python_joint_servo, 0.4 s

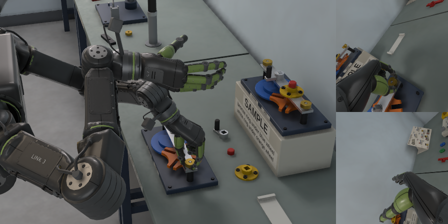R joints 103 61 -69 137 -147 93 -5, 488 -226 483, 90 44 4, 43 -87 -21, 96, tips 15 -12 123, 21 106 124, 4 106 125, -13 107 122, -28 104 102. L joints 56 5 -60 91 31 -82 36, 506 -90 80, 0 0 -100, -87 50 0, 8, tips 8 -30 126, 27 -60 125, 6 -44 70, -10 -42 62, -22 -41 56. Torso joints 409. Base. Camera 143 -1241 1027, 22 81 -54, 96 -26 -1
right.servo_j([1.789, 1.056, -1.204, 2.383, -2.562, 1.627, -0.091])
right.gripper.move(0.096)
right.move_thumb(0.015, -0.012, 0.123)
right.move_index(0.021, 0.106, 0.124)
right.move_middle(0.004, 0.106, 0.125)
right.move_ring(-0.013, 0.107, 0.122)
right.move_little(-0.028, 0.104, 0.102)
left.servo_j([0.976, 0.091, -1.053, 1.583, 0.542, -1.429, 0.634])
left.gripper.move(0.008)
left.move_thumb(0.008, -0.030, 0.126)
left.move_index(0.027, -0.060, 0.125)
left.move_middle(0.006, -0.044, 0.070)
left.move_ring(-0.010, -0.042, 0.062)
left.move_little(-0.022, -0.041, 0.056)
torso.move(0.409)
base.move(0.000, 0.000, 0.000)

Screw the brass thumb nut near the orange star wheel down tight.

right.servo_j([1.788, 1.054, -1.206, 2.380, -2.564, 1.625, -0.092])
left.servo_j([0.977, 0.092, -1.052, 1.575, 0.543, -1.422, 0.626])
left.gripper.move(0.002)
left.move_thumb(-0.005, -0.033, 0.125)
left.move_index(0.033, -0.063, 0.125)
left.move_ring(-0.010, -0.042, 0.061)
